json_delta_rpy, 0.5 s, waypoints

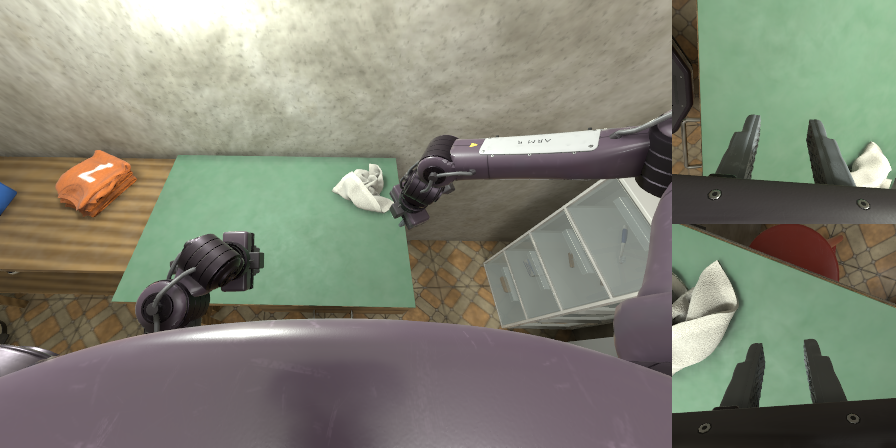R 499 -186 139, 23 0 -97, -90 -39 -21, 32. L 337 190 212, 38 1 -93, 93 2 38, 38. Base. Head 0 60. Camera 121 -1 760, 50 0 -87, 0 -100 0

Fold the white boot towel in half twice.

{"right": {"position": {"x": 134.1, "y": -10.6, "z": -91.4}, "rotation": {"roll": -6.0, "pitch": 4.2, "yaw": 25.0}}, "left": {"position": {"x": 0.1, "y": 0.3, "z": -0.1}}, "base": {"forward": 0.0, "left": 0.2, "turn_left": 0.0}, "head": {"pan": 0.1, "tilt": 0.0}}
